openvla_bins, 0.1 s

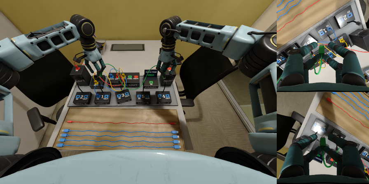R 153 -111 550, 11 68 72, -86 43 -28, 26, tips 19 -21 131, 19 21 131, -19 9 129, -19 -9 129. L -232 -120 552, -7 62 78, -85 -45 28, 26, tips 19 21 131, 19 -21 131, -19 -12 131, -19 5 129. Base. Head 0 57. Camera 685, 0 -54 -84

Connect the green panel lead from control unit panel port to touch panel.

123 123 140 137 130 138 59 128 128 128 128 128 128 128 128 128 128 128 128 143 120 135 139 126 115 59 128 128 128 128 128 128 128 128 128 128 128 128 128 128 128 128 128
